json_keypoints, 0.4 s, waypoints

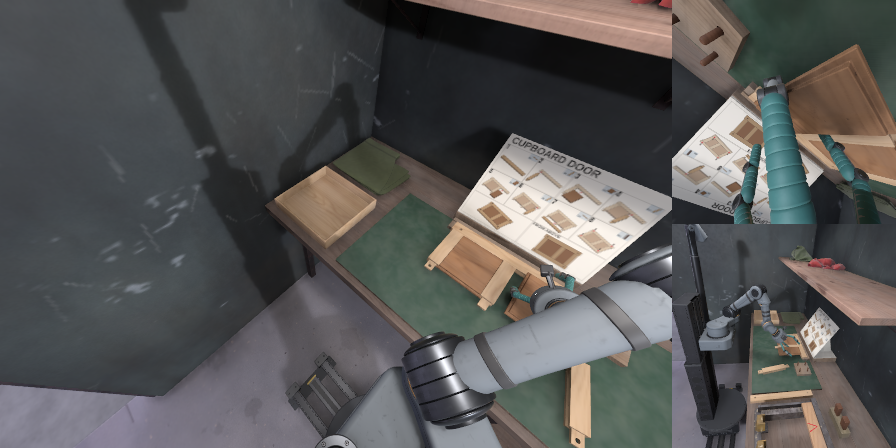R 607 -6 894, 70 1 -71, -71 0 -70, 115. Base. Camera -7 221 1590, 43 43 -80, 71 -71 0
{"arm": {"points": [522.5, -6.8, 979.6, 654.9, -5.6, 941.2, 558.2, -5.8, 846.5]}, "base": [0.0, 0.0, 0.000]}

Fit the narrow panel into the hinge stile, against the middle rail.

{"arm": {"points": [522.2, -7.3, 978.2, 650.8, -5.9, 936.3, 561.6, -6.2, 848.8]}}
